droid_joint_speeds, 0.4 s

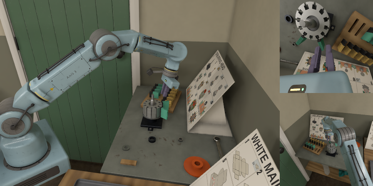R joints 13 53 3 58 -31 101 -23, 662 -110 141, -25 9 -96, 33 94 1, 14. Torso joints 481. Camera 63 -749 606, 52 71 -47, 81 -59 -1

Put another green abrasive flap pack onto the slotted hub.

[-0.31, 0.16, -0.11, -0.19, 0.38, -0.24, 1.09, 0.75, 0.000]
